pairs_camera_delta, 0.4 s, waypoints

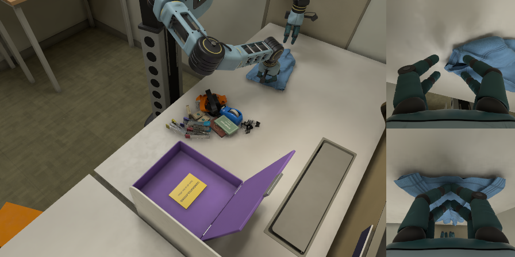R 332 -229 1219, 19 29 94, -89 -34 29, 0, tips 18 -5 131, 19 5 131, -19 6 130, -19 -4 131. L 464 -440 1327, -3 65 76, -26 73 -63, 42, tips 19 30 131, 19 -29 131, -19 -29 131, -19 29 131. Base. Camera 1563, 0 -64 -77

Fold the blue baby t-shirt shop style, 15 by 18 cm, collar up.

R: position x=+0 y=+0 z=+0 thumb thumb_x=+0 thumb_y=+17 thumb_z=-9 index index_x=+0 index_y=-26 index_z=-16 middle middle_x=+0 middle_y=-24 middle_z=-14 ring ring_x=+0 ring_y=+24 ring_z=-15 | L: position x=-16 y=+32 z=-26 rotation rx=-1.3 ry=-13.9 rz=-11.9 grip=+2 thumb thumb_x=+0 thumb_y=+1 thumb_z=+0 index index_x=+0 index_y=-1 index_z=+0 middle middle_x=+0 middle_y=-1 middle_z=+0 ring ring_x=+0 ring_y=+1 ring_z=+0 | base forward=+0 left=+0 turn_left=+0.0
